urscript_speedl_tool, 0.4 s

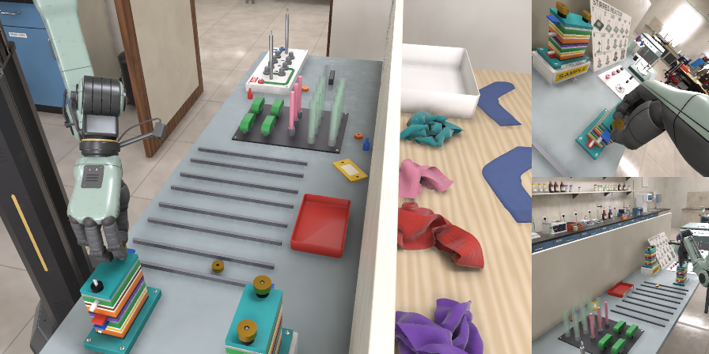R -271 562 564, 0 100 0, -4 0 -100, 18, tips 19 36 149, 31 74 150, 8 73 150, -13 49 79. Base. Camera 731, -1 59 81, 100 1 0

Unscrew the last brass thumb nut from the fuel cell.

speedl(in_tool([0.001, 0.002, 0.000, 0.00, 0.00, -0.51]), a=5)
rq_move(255)
set_thumb([0.006, 0.037, -0.017])
set_index([-0.003, -0.022, -0.008])
set_middle([-0.002, -0.020, -0.008])
set_ring([0.000, 0.000, -0.009])
set_base([0.000, 0.000, 0.000])
